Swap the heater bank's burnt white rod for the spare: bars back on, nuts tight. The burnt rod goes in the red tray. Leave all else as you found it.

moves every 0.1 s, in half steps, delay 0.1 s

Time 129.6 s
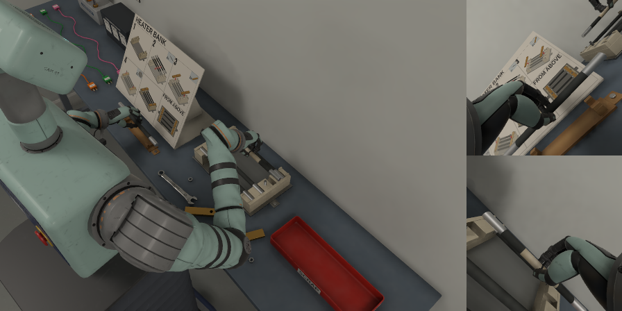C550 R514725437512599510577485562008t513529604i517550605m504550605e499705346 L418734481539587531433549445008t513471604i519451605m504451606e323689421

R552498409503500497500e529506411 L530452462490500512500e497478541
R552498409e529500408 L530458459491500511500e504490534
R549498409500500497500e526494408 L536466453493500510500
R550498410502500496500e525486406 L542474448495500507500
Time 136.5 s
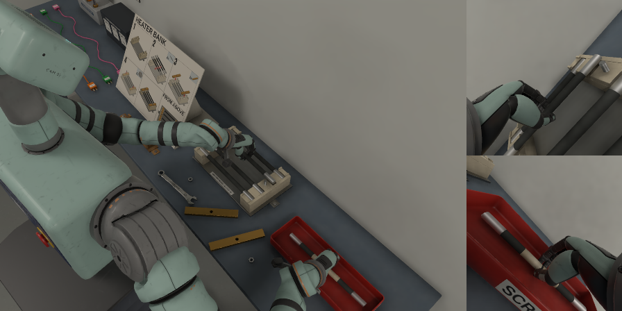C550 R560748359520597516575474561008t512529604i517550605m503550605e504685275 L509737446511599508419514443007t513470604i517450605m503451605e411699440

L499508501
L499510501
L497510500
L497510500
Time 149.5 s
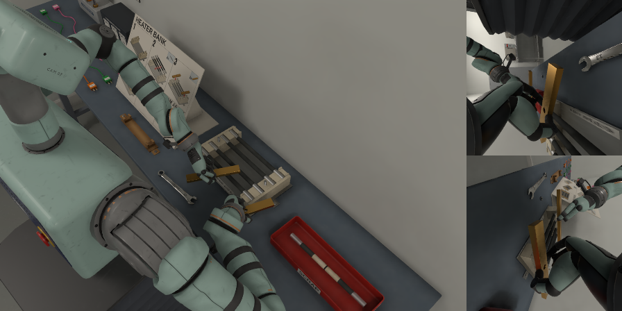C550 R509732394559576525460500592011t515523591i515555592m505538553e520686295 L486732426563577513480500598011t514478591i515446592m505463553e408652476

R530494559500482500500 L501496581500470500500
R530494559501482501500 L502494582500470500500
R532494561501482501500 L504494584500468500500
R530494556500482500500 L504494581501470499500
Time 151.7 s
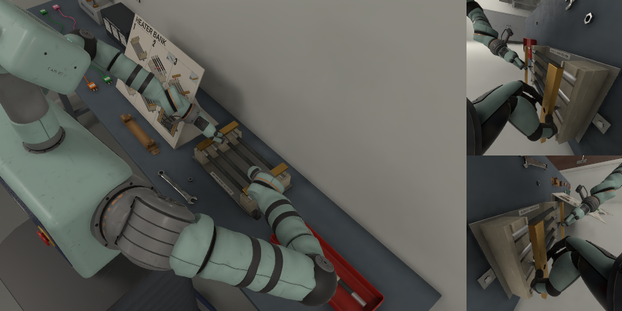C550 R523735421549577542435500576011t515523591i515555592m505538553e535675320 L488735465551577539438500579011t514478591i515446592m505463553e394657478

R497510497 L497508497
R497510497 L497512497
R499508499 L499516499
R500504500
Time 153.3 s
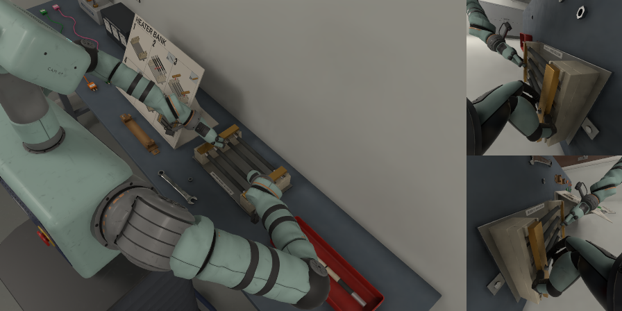C550 R523739421550577540437500578011t513523591i514555592m505538553e533679320 L488740465548577543434500575010t513477590i515446591m505463553e393664476

hold
R499498501 L494512497
hold
hold
Rt501510496 L494508497500502500500
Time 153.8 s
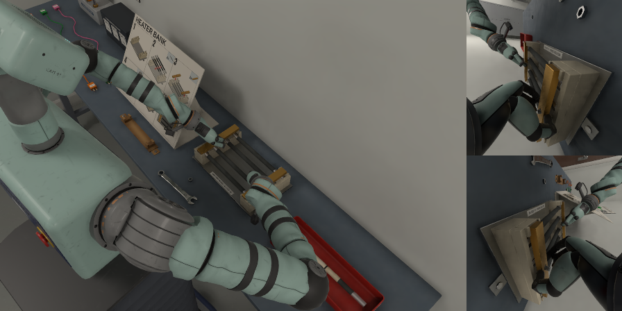C550 R523740421550577540437500578011t513523591i514555592m505538553e533679320 L488740465548577542434500575010t513477590i515446591m505463553e393664476

L494506497500504500500
L494506497501508501500
L494506497501510501500
L494506497500512500500
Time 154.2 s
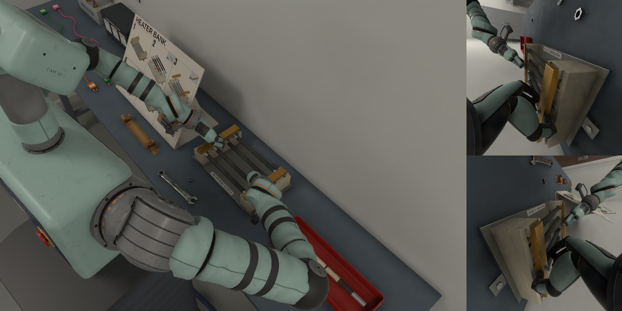C550 R523740421550577540437500578011t514523591i514555592m505538553e533680320 L488740465550577540437500577010t513477590i515446591m505463553e395662476

L494506497501512499500
L494508497
L494508497500498500500
L495510494501494501500
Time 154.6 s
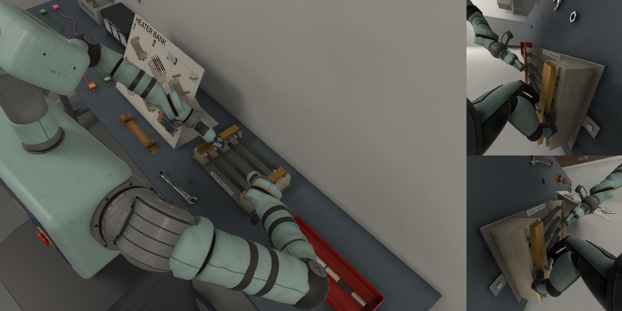C550 R523740421550577540437500578011t514523591i514555592m505538553e533680320 L488740465552577538440501580010t514477590i515446591m505463553e396660477

L496510496501492501500
L494512497500490500500
L494512497500490500500
hold
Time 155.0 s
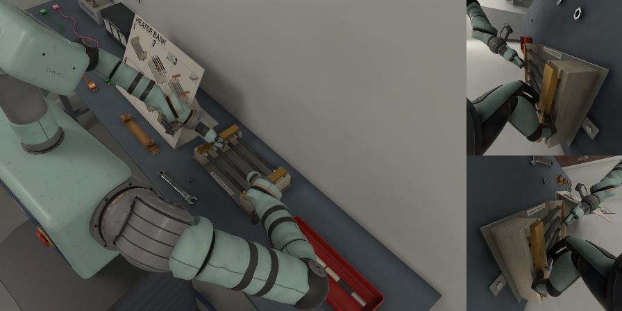C550 R523740421550577540437500578011t514523591i514555592m505538553e533679320 L488740465549577541436501576010t513477590i515446590m505463553e394663476

L494512497501498501500
hold
hold
L494508497500498500500
L494506497500494500500
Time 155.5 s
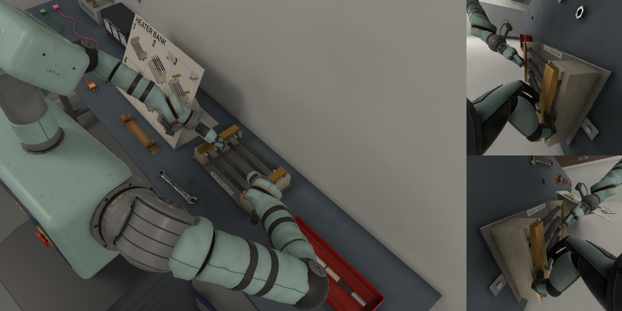C550 R523740421550577540437500578011t514523591i514555592m505538553e533679320 L488740465548577542434500575010t513477590i515446590m505463553e393664476

L494506497501492501500
L494506497503490500500
L494506497501488499500
L494506497500488500500
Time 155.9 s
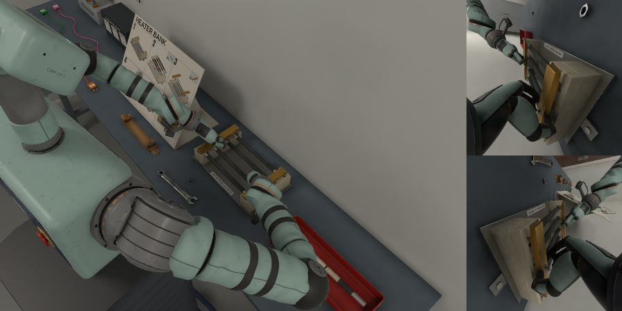C550 R523740421550577540437500578011t514523591i514555592m505538553e533679320 L488740465546577545430500571010t512477590i515446590m505463553e392666475

hold
L496508498500502500500
L496508498500508500500
L493510498501510501500
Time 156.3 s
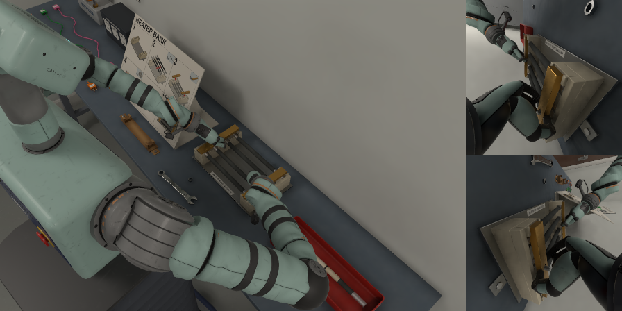C550 R523740421550577540437500578011t514523591i514555592m505538553e533679320 L488740465544577546427501569010t512477591i515447590m505463553e391668475

L494510497501512501500
L494512497500510500500
L494512497500506500500
hold
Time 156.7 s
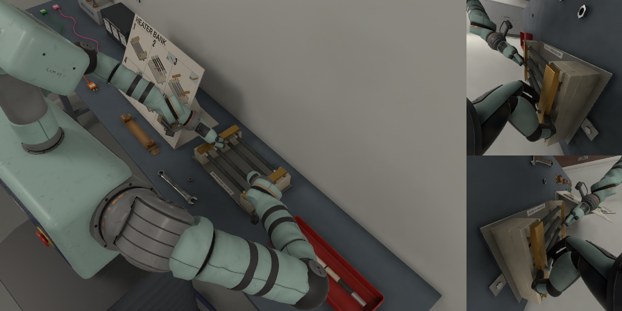C550 R523740421550577540437500578011t514523591i514555592m505538553e533679320 L488740465548577542433501574010t512477590i515446590m505463553e393664476

hold
L494508497501504501500
L494506497501506501500
L494506497500510500500
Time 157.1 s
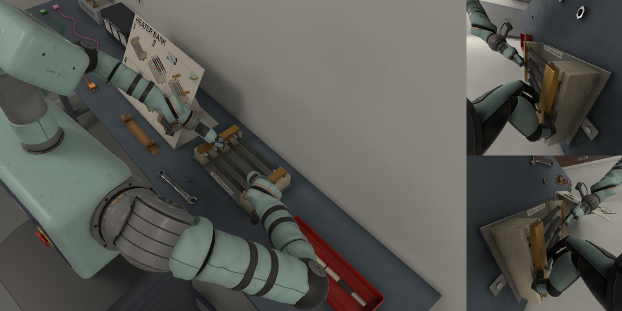C550 R523740421550577540437500578011t514523591i514555592m505538553e533679320 L488740465548577542434500575010t513477590i515446590m505463553e394664476

L494506497500512500500
L494506497501514499500
L494506497501514499500
L494508497501512501500
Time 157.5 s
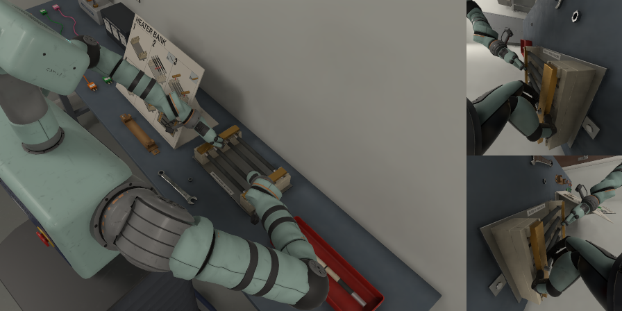C550 R523740421550577540437500578011t514523591i514555592m505538553e533680320 L488740465552576538441500581010t514477590i515446591m505463553e396660477

hold
L494508497500500500500
L494510497500494500500
L494510497500490500500
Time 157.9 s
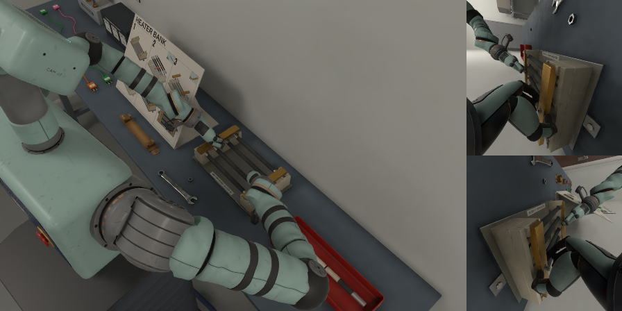C550 R523740421550577540437500578011t513523591i514555592m505538553e533679320 L488740465553577537443500582010t514477590i515446591m505463553e397659477

L494512497500488500500
L494512497500488500500
L496512498500490500500
L496512498501494501500
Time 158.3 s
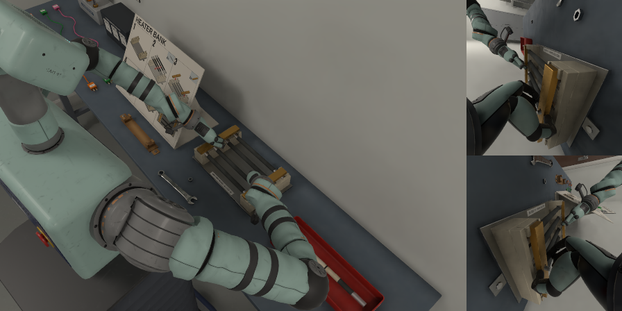C550 R523740421550577540437500578011t513523591i514555592m505538553e533679320 L488740465550577541436501577010t512477590i515446591m505463553e394663476

hold
L494512500
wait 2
L494508500500498500500
L494506500500494500500
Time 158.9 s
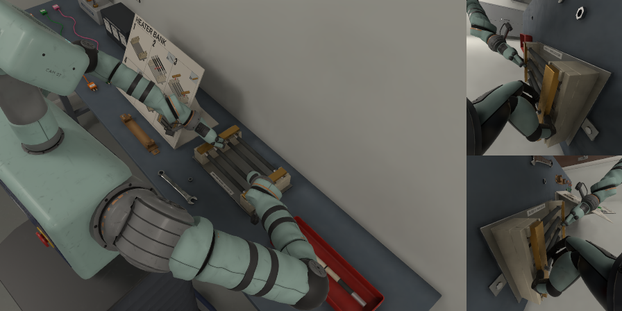C550 R523740421550577540437500578011t514523591i514555592m505538553e533679320 L488740465548577542434500575010t512477590i515446590m505463553e394664476

L494506500501492501500
L494506500503490500500
L494506500501488499500
L494506500500486500500
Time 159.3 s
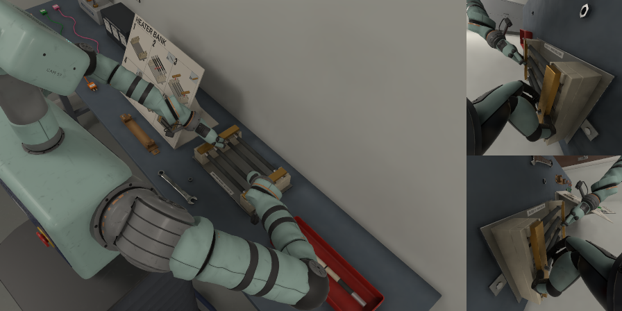C550 R523740421550577540437500578011t514523591i514555592m505538553e533680320 L488740465545577546429500570010t512477591i515446590m505463553e391668475

L494506500500486500500
L494506500500488500500
hold
L494506500501502501500
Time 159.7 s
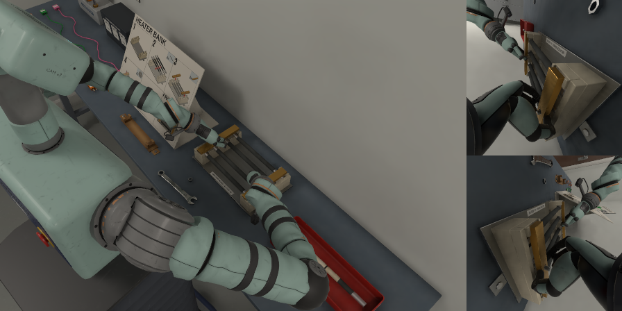C550 R523740421550577540437500578011t514523591i514555592m505538553e533679320 L488740465541577549423501564010t511477591i515447590m505463553e389672473

L494508500501508501500
L494508500501510499500
L494510500501512499500
L494510500501512501500
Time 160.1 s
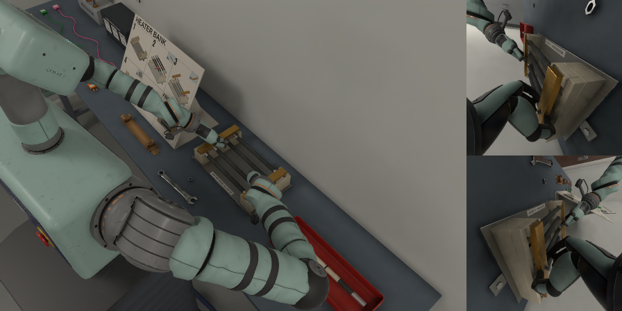C550 R523740421550577540437500578011t514523591i514555592m505538553e533679320 L488740465544577547427501568010t511477591i515447590m505463553e390670474

L494510500500512503500
L494512500501512501500
hold
L493512498
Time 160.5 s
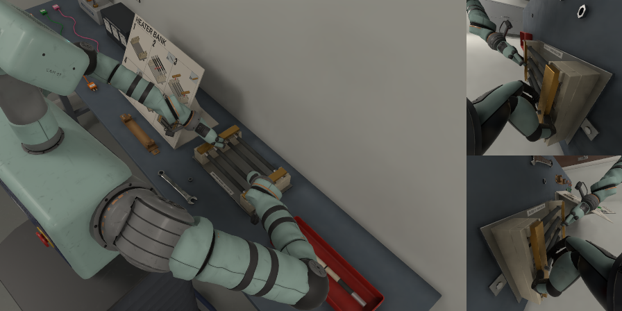C550 R523740421550577540437500578011t513523591i514555592m505538553e533679320 L488740465548576543433500575010t512477590i515446590m505463553e393665476

hold
hold
L493508498
L493506498500500500500
L496502498
L496500498500500500500
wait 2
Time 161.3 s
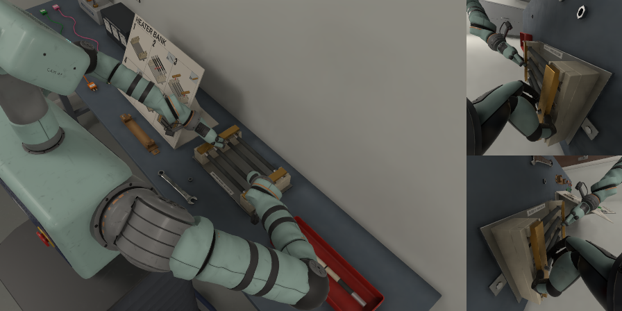C550 R523740421550577540437500578011t514523591i514555592m505538553e533679320 L488740465548577543433500574010t513477590i515446590m505463553e393665476

L497496500
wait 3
L499496499
Rt501510495i502489495
hold
hold
Rt501508497i502492497 L497498500t501493497i501508497
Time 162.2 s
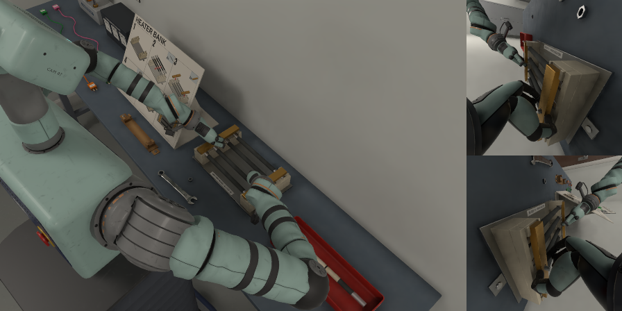C550 R523740421550577540437500578011t514523591i515555592m505538553e533679320 L488740465548577543433500574010t513477591i515446591m505463553e393664476

Rt500502499i500497499 L496500498t500498499i500503499
Rt500499500i500501500 L496504498t500501500i500499500
Rt499498500 Lt500502500i500499500
Rt500497500i500502500 Lt500503500i500498500
Rt500497500i500503500 Lt500503500i500498500
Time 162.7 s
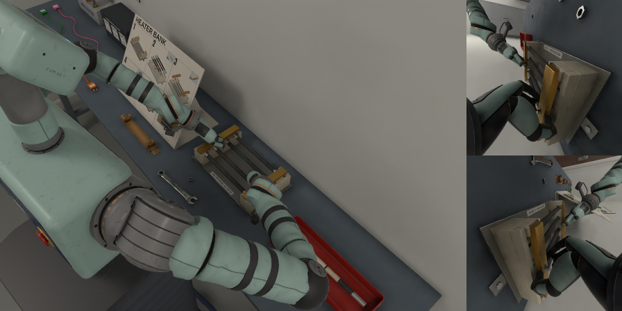C550 R523740421550577540437500578013t514521591i514556592m505538553e533679320 L488740465548577543433500574012t513478591i515445591m505463553e393665476

Rt499494500i499507500m500499502 Lt500507501i499492501m500500502
Rt500495500i499509500m500500505 L496502498t501508501i499491501m500501505
Ri499508499m500500505 Lt501508500i498490501m500500505
Rt500499500i499502500m500500505 Li499492501m500500505
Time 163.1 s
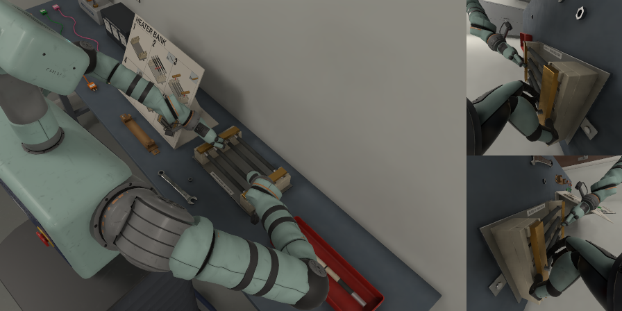C550 R523740421550577540437500578023t513515591i514565592m505537557e533679320 L488740465548577543433500574023t512485590i514437591m505463557e393665476

Ri500499500m500500505 Lt503504500i500498501m500500505
Rm500499504 Lt504503500i500502500
Lt504502500i500503500m500500502
Lt504501500m500500502
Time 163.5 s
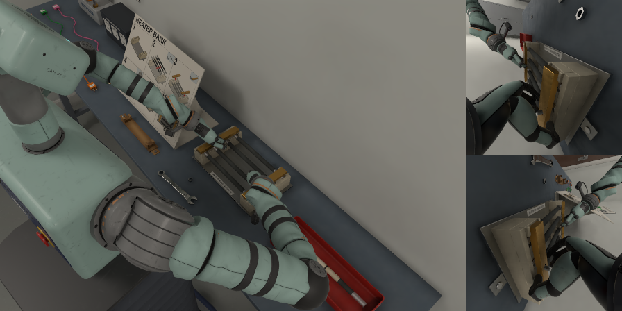C550 R523740421550577540437500578023t513515591i513564592m505537561e533679320 L488740465548577543433500574026t512488590i513436591m505463561e393665476

Rm500500501 Lt504500500m500500502
Lt505500500
Lt505499500m500500503
Lt505499500
Lt505499500
Lt505499500
hold
Lt504499500
hold
R500500500 Lt503500500
hold
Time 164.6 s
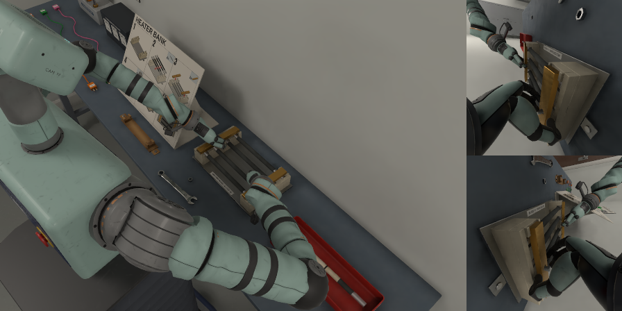C550 R523740421550577540437500578022t513515591i513564592m505537562e533680320 L487740465548576543433500575023t515485590i513436591m505464563e393664476

R500498500 Lt502500501m500499501
Rt501500500
Lt501500501
hold
L501500501
L503494503
L507492507m499500501
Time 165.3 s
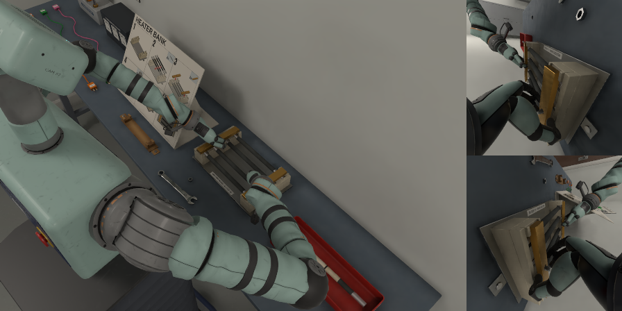C550 R523740421550577540437500578022t513515591i513564592m505537562e533679320 L488740465548577543433500574023t515485590i513436591m505463563e393664476

L511494512t499500500
Rt501500500 L509496513t498499500m500500499
L507498513
L502498509
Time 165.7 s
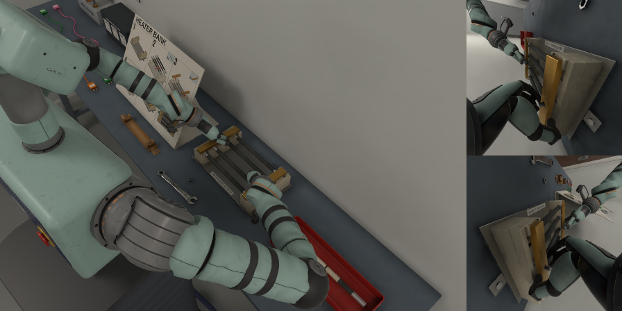C550 R523740421550577540437500578022t513515591i513564592m505537562e533679320 L490739468548577543433500574023t514485591i513436591m505463563e396662476

L497498506
L496498504
L496498504
Li500501500
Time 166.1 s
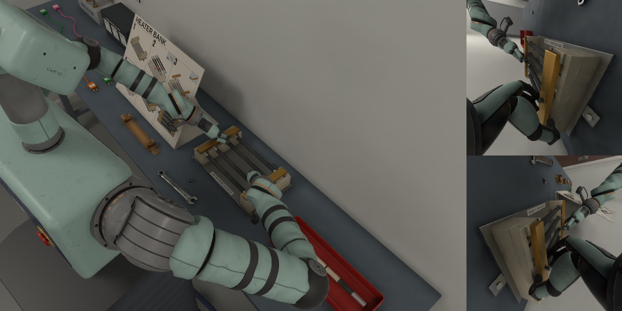C550 R523740421550577540437500578022t513515590i513564592m505537562e533679320 L490740470548577543433500574023t514485591i513435591m505463562e396662476

hold
Rt501500500 Li500502500
hold
Li501503500
hold
Rt501501500i500499500 Li500502500
R499486499t500501500 L499488499
R499468499t500504500i500496499m500500499 L502472493t500497499i500505498m500501499
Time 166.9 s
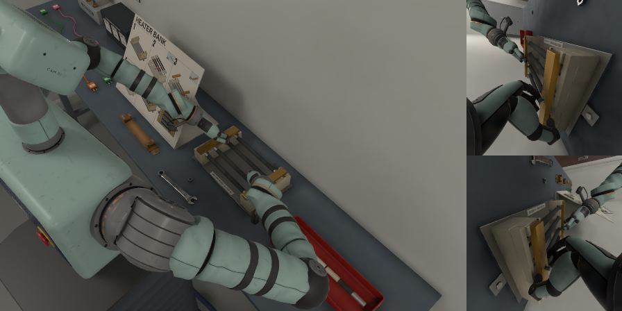C550 R523739421550577540437500578021t514516590i513563592m505537562e533679320 L490739470548577543433500574023t514484591i513436592m505463562e396661477

R496458493500502503500t500508498i501492497m500500497 L499460487497492500500t500493498i501509497m500500497
R495454483500506506500t501512497i502488496 L491456481492480500500t501488497i502512496m500500497
R492464464497512511500t500499500i500499500m500500501 L481466471483466499500t501489497m500500497
R485480443494520520500t500496501i499504502 L472482461476450498500t500503501i500498502m500500502
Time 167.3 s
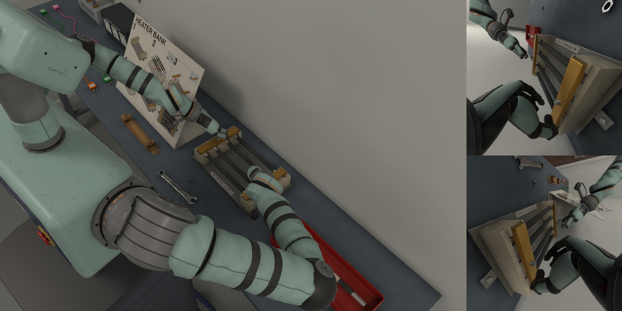C550 R522731417548580537441498581008t514525589i515554589m505537560e535674315 L488731466541580544423505563007t514475588i515447588m505463559e389663477

R484492430491524525500m500500502 L469492458473440498500i499492503m500500502
R484496427492526527500t500497501m500500501 L469496458472438499500
R486498426492526527500 L469498458473438498500i499496501m500500502
R486498426490526528500 L469498458473438498500m500500501e480578443
